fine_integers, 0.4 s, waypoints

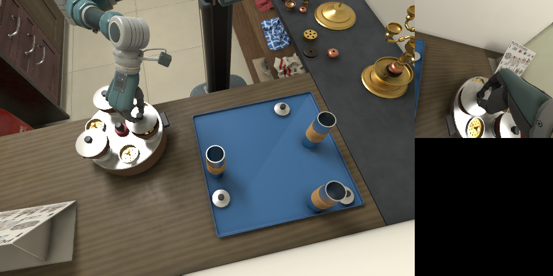R 406 -451 209, 3 2 -100, 67 -74 0, 5, tips 15 32 124, 16 59 125, 7 45 63, -10 43 56, -22 41 51. Base. Camera 825 -373 811, -41 12 -90, 37 93 -5
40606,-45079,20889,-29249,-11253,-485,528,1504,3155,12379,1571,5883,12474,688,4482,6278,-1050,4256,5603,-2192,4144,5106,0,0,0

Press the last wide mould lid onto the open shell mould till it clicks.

40606,-45079,19489,-29238,-11263,-609,0,1812,5710,11379,2082,3481,11375,684,4482,6266,-1071,4280,5566,-2130,4073,5111,-1,13,4
